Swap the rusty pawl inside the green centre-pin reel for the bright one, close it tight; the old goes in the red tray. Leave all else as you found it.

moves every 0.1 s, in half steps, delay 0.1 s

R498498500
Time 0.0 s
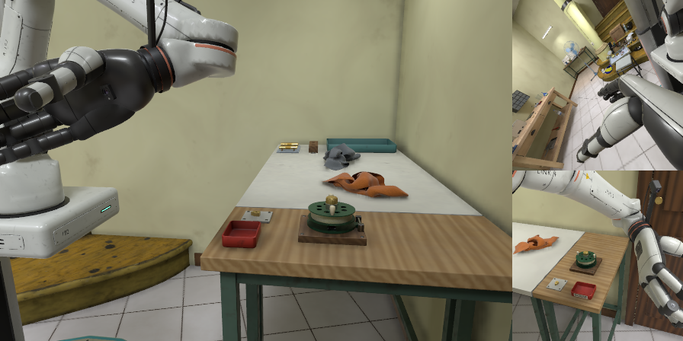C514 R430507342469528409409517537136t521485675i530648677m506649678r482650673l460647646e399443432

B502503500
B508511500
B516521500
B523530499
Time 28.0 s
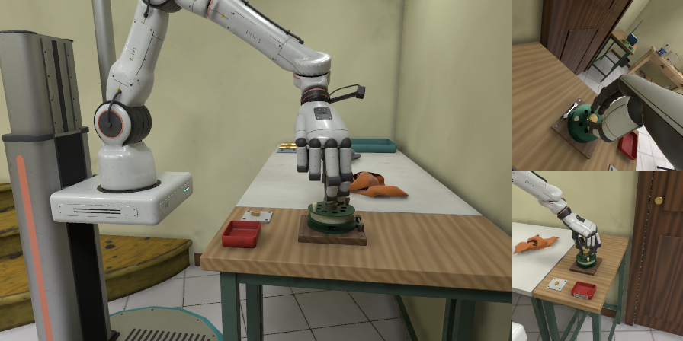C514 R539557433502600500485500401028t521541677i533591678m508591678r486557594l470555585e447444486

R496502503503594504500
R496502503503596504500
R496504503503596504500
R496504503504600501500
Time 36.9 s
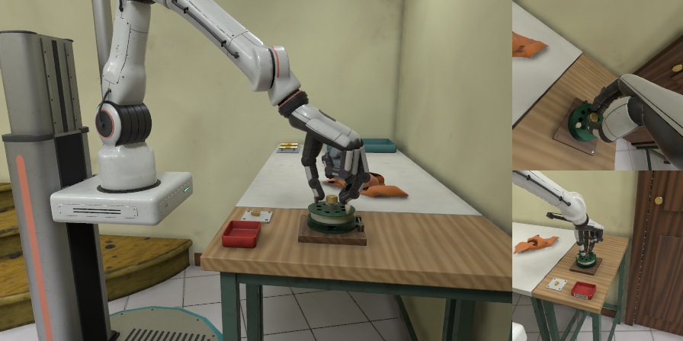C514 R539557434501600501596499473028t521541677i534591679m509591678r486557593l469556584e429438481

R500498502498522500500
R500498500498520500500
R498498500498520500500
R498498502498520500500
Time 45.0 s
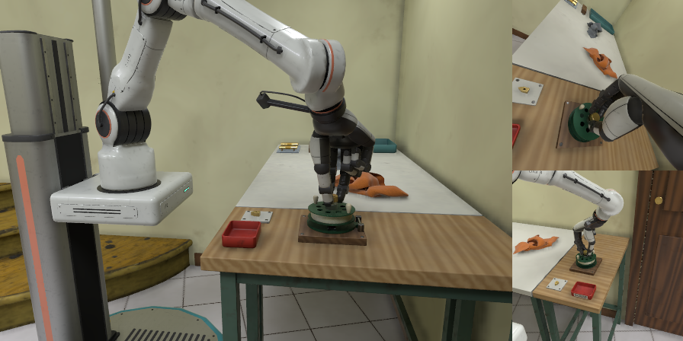C514 R539558434502600499544500590014t521545676i534579679m509581678r485561580l469560573e452454460

R498492500502460502500
R498492500500478502500
R500496500500492502500
Rt501519494m500490495
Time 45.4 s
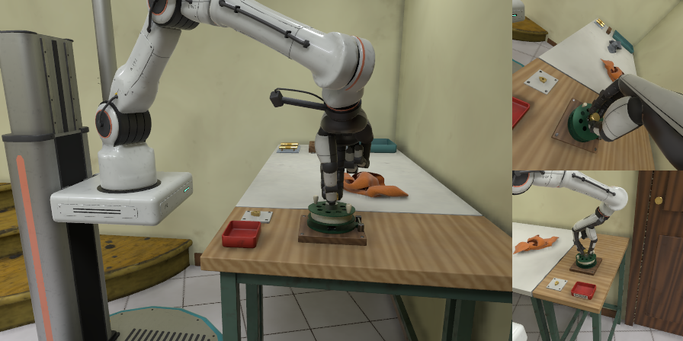C514 R539557434502600500525500597014t521545676i534579679m509581678r485561580l469560573e456457458

R498498500t500514496i498490496m500492496r500501499l500500499
Rm500492497
Rt501515496m500493497
R500490500i498492497
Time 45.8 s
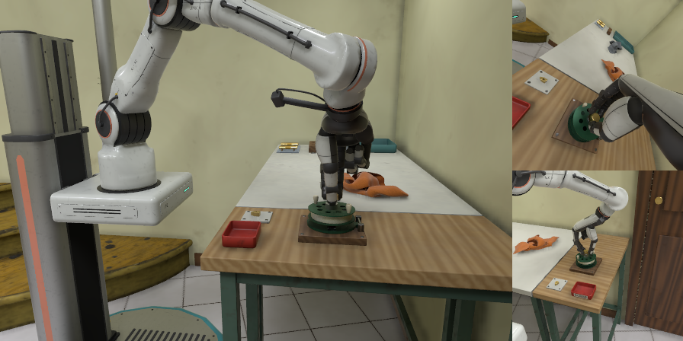C514 R539558434501600500525500597014t519544676i534578678m509581678r485562579l468560572e456458458

R502472502499500496500
R513468506496502487500
R532484511489504469500
R551506514485506460500t503517496i497491497m499492497
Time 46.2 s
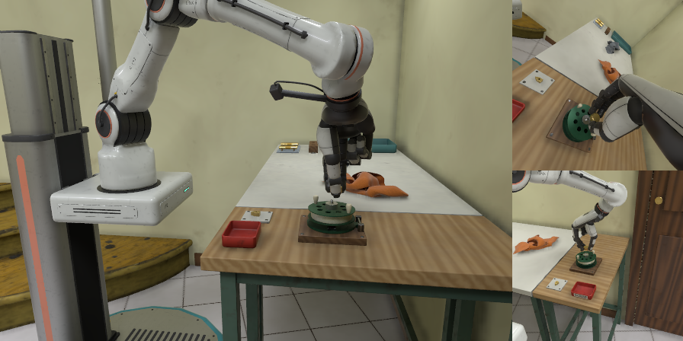C514 R544553435513599496527501596014t519544676i535578678m509581678r485562579l468560572e453454461

R557518513488508464500t503519495i497490497m499491496
R557524511494508479500t504521494i497489496m499490495
R552524509503506504500t503522494i497487495m499489495
R550526508510504521500
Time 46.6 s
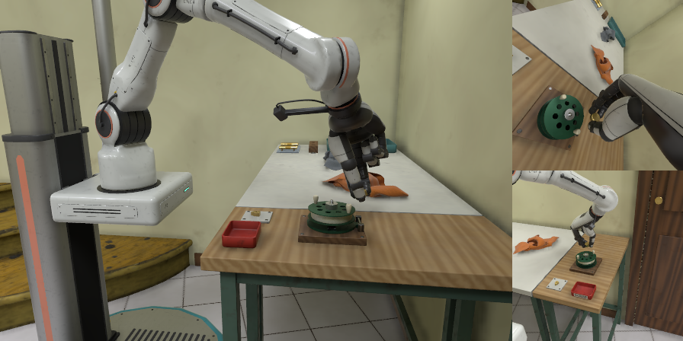C514 R557558437524597490532501595014t520544677i534578678m509581678r485562579l468560572e455455462

R548530506513504526500t503520494i497489496m500491496
R541538503510504525500t503522493i497488495m500490495
R535550504508504521500
R525556504507502515500
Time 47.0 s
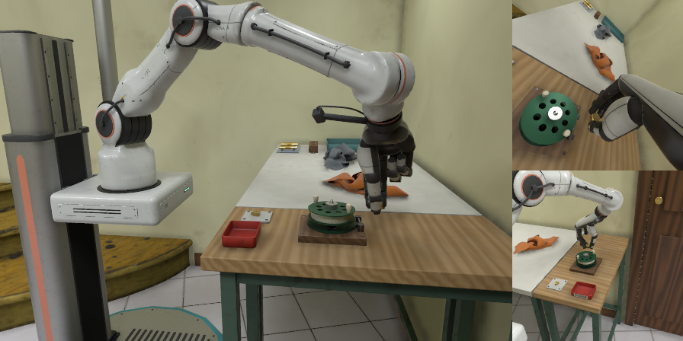C514 R565567438504600499535500594014t521544677i534578678m509580678r485562579l468560572e471473456

R513550502503502508500
R502534500
R498512500
R498500500t503520494i497488496m499491496
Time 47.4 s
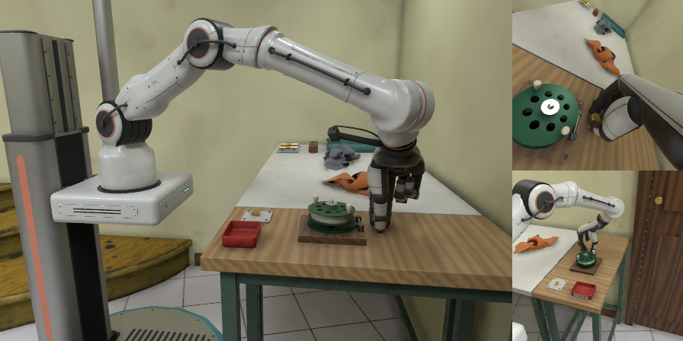C514 R567575438500600500535500594014t521544677i534578678m509580678r485562579l468560572e474479455

Rt502515496i497491497m500493497
Rt503516496i497490497
Rt501510498i498494498m500495498
R500502500500498498500t500502500i500499500m499499500
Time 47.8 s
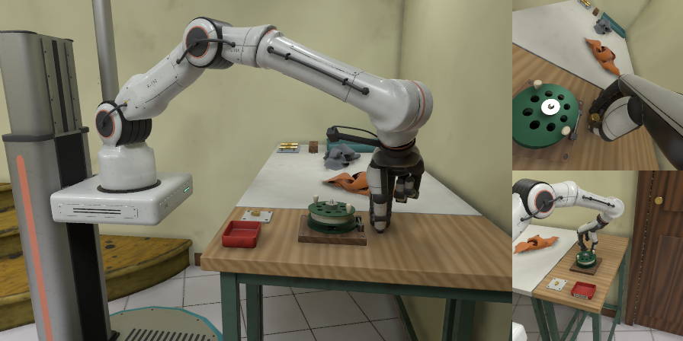C514 R567575438501600500535500594014t521544677i534578679m509580678r485562579l468560572e474479455

R498502500500496500500t500500499i501501500m499501500
R498502500500496500500t500499500i500502500m500502500
R498496500t500499499i500502499m500502499
R498482500500498500500t500498500i500503500m500503500
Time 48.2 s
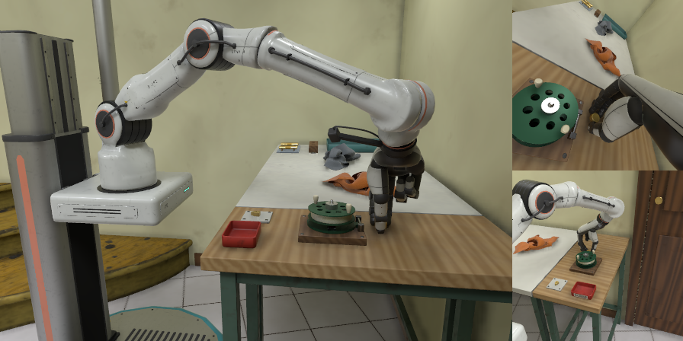C514 R567575438501600500533500594019t521542677i534580679m509583678r485562579l468560572e475480455

R498462500t500494500i500512500m500510500r500498503l501498503
R496444501500500498500t500489500i500517500m500514500r500498505l500499505
R488434500497502496500t500486500i499519500m500517500r500497510l501497508
R475432498497502494500t500484500i499518500m500517500l501499504
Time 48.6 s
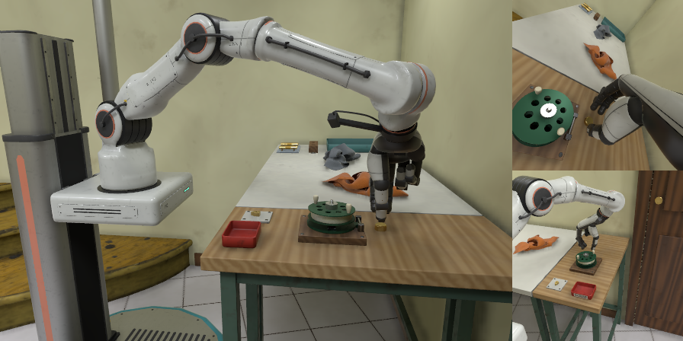C514 R566564438502600499533500594044t521532677i534597678m509597678r486559584l468558577e472474456

R465434498496504490500t501483500i499517500m500517500r500500505l502497505
R457454495494506489500t501482500i500517500m500518500r500500503l502498504
R450472494494506487500t500482500i500517500m500518500r500500503
R451486496496504487500t500482500i500518500m500518500r500500503l501500503
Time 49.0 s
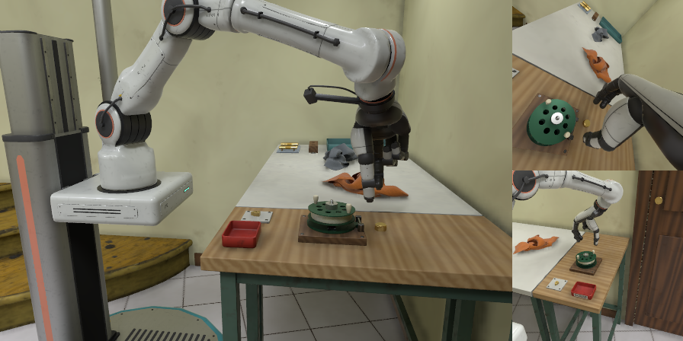C514 R558554437511599495537501593088t521510677i534619679m509619678r486558591l470555582e460459461

R448492495494506487500t500485500i500516500m500516500r500499502
R444498495493506485500t500492500i500510499r500499502
R442502496493506483500t500499500
R440510494493506483500
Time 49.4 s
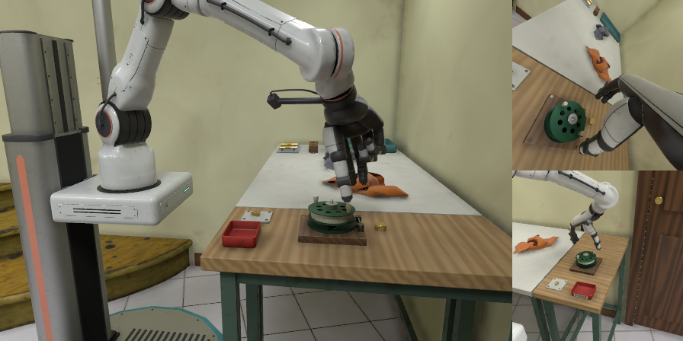C514 R547553435523597489542501591117t521496677i534634678m509635678r486557594l470555584e446448466

R444522495495506485500
R459542495496504490500
R473554496497502494500
R488550500
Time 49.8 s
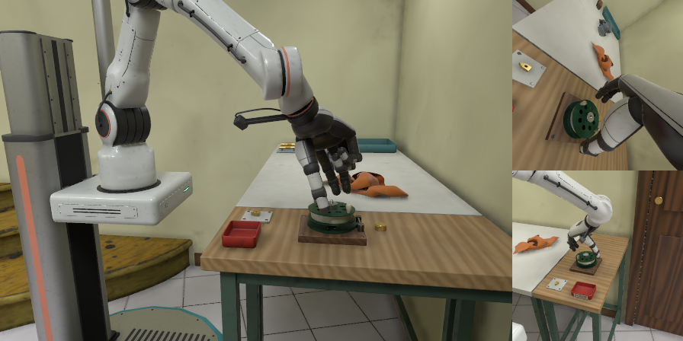C514 R538562434531594485545500589116t521498677i534635678m509635678r486557594l470555584e440445467

R496536501
hold
hold
hold
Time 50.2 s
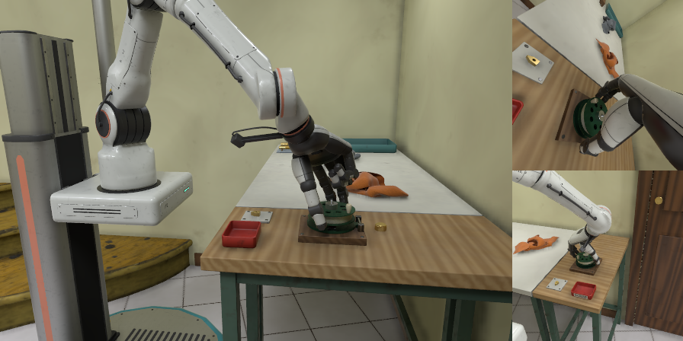C514 R538567434531594485545500589116t521498677i534635678m509635678r486557594l470555584e441446466

hold
Rt500503500i500494500m500496500
R500500500498498500500t500509500i500489500m500490500
R500500500498496500500t500511500i500487500m500488500
Rt500510500i500487500m500488500
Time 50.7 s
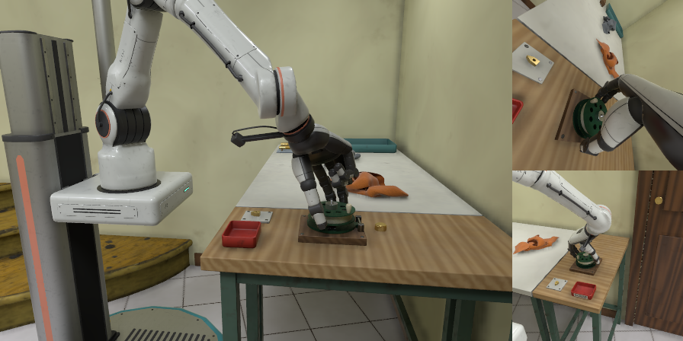C514 R538567434531594484544501590103t521503677i534626678m509628678r486557594l470555584e442446466

R498498500500498500500t500510500i500500501m500488500
R498498500498496500500t500504500i500496500m500498499
Rt501520500i499489500m500492499r500500497l500501498
R498496500500498500500t501535497i498480499m500484497r500500496l501500496
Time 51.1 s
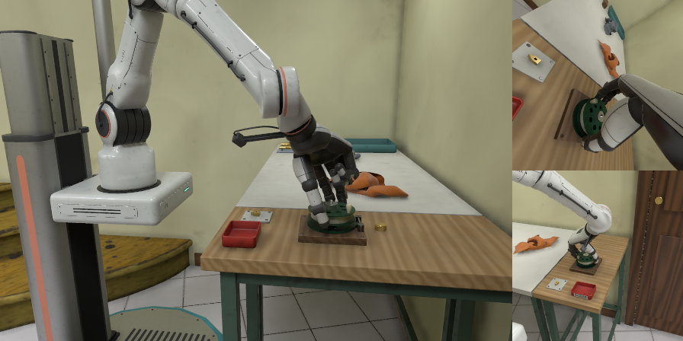C514 R538567434531594484542501591094t522508677i534623678m509623678r486557594l470555584e442446466

R498490500500498500500t502541495i498478499m500481497r500500496l501501496
R498480500t502541494i498477498m500479496r500500496l501501496
R498462500r500500496l501501496
R500448498r500501496
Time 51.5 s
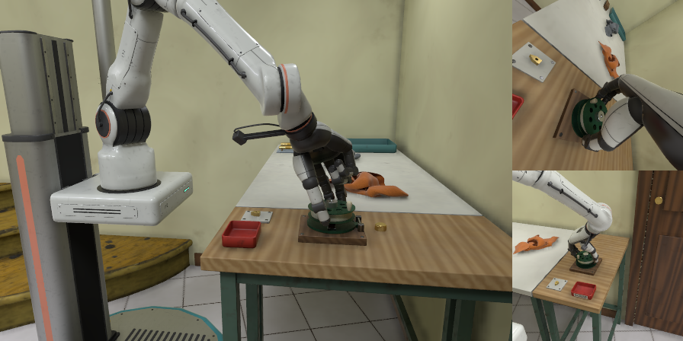C514 R538564434532594485541501591091t522510677i534622678m509622678r486557588l470556579e441445467

R515440491r500501496l500501497
R537440481500502500500r500501496l500501497
R569472464
R592514454502504500500t497541495r500501496l500501497
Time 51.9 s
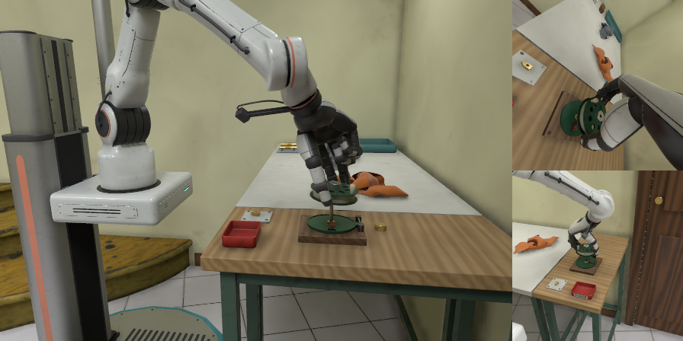C514 R544552431532594484541501591091t524510677i534622678m509622678r486558583l470558575e443447466

R595542453502504500500
R592546454500504498500
R580554460499504496500t502541495m500480497r499502499l500501499
R566560468
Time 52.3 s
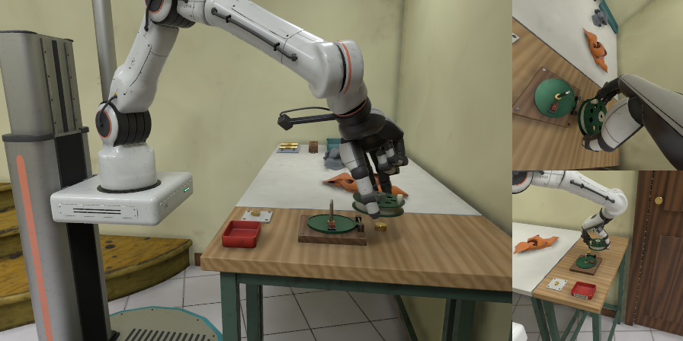C514 R564561421529594485544500590091t521509677i534621678m509622678r486559580l469559573e459462455

R537558481
R511548494
R500526500
R498508500499502496500
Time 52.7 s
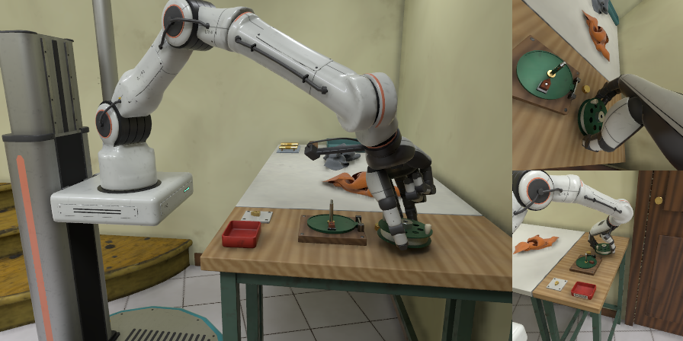C514 R571573417530594485544500590091t521509677i534621678m509622678r486560580l469559572e465470451

hold
hold
R498498502498498500500t502532497i498483499m500485498r500501499
Rt500511500i499494500m500495500
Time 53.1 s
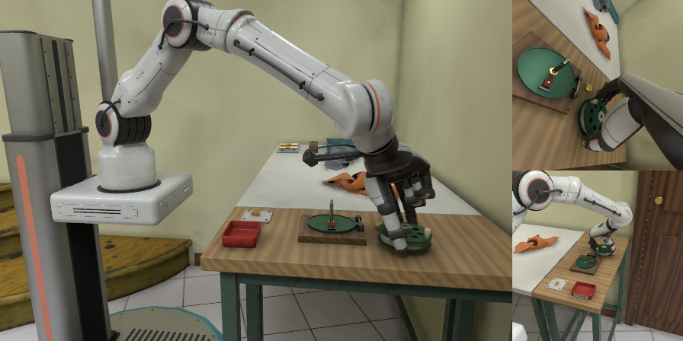C514 R571573417531594485545500589091t521509677i534622678m509622678r486560580l469559572e464469451

R498498500500498500500t500499500i500501500m500501500r500499500
R498496500500498500500t500499500i500501500m500501500r500499500
R498484500t500499500i500502500m500502500
R498466502t500499500i500502500m500502500
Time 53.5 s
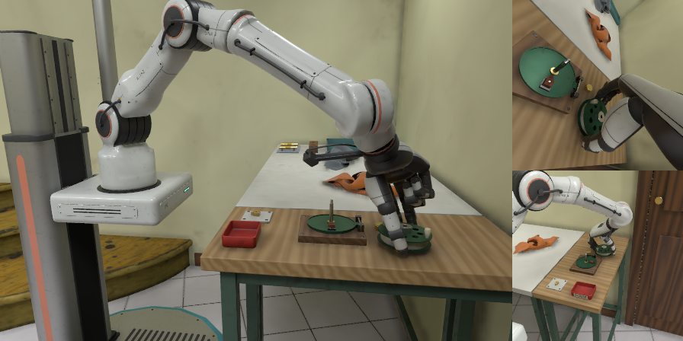C514 R571573417531594485543500590095t521507677i534623678m508624678r486560580l469559572e464469451

R498440500t500495500i500506500m500506500r500500502l500499502
R494426503t500492500i500509500m500509500r500499505
R475428508t500494500m500507500l501497507
R458446513t500498500r500498509l501498504
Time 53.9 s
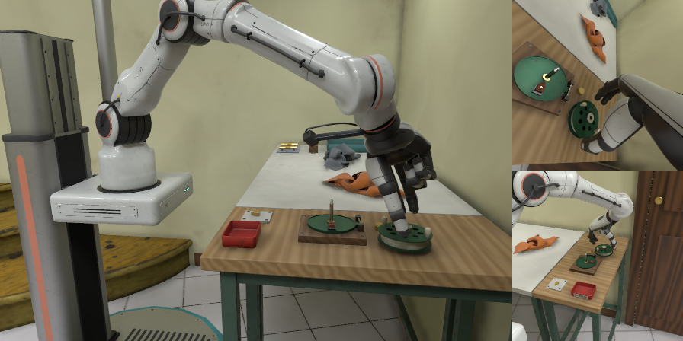C514 R570560417532594484543500590109t521501677i534631678m508631678r486559583l469558574e460463455

R469470509l501498508
R489490504500498502500r500499506
R500502500500498502500r500500503l501499506
Rr500500503
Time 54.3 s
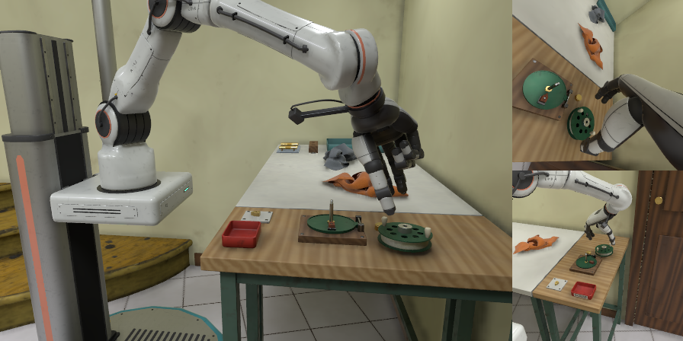C514 R565554419532594484543501590111t521500677i534633678m509633678r486557591l469556582e457459456

Ri499500500
Rt501498500i498502500m500492499
Rt500493500i494508500m498463487
Rt500488499i491510500m499442462
